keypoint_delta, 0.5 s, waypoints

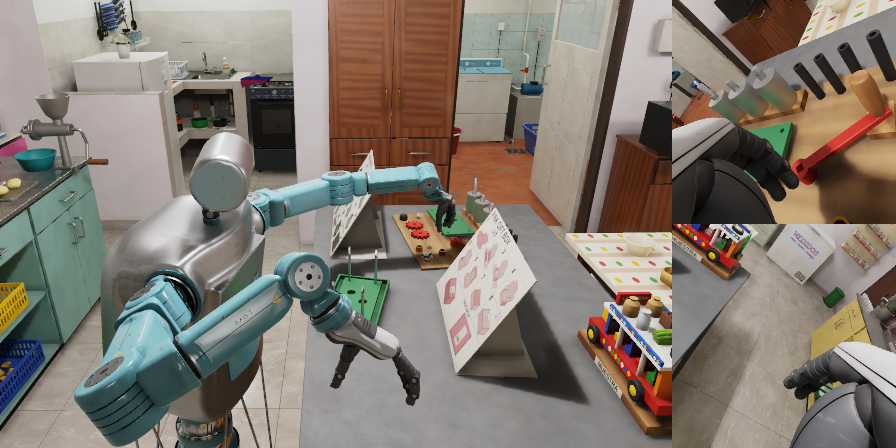R 54 572 658, 0 100 0, 98 0 -22, 96, tips 15 -12 123, 21 106 124, 4 106 125. L 354 736 1626, 0 100 -1, -64 -1 -77, 34, tips 15 -23 125, 24 -71 125, 6 -71 125. Base. Camera 854, 0 41 91, 100 1 0

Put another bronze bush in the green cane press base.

R500500500t500500500i500500500m500500500 L504588499500500499502498508t500500500i500500500m500500500 B500500500
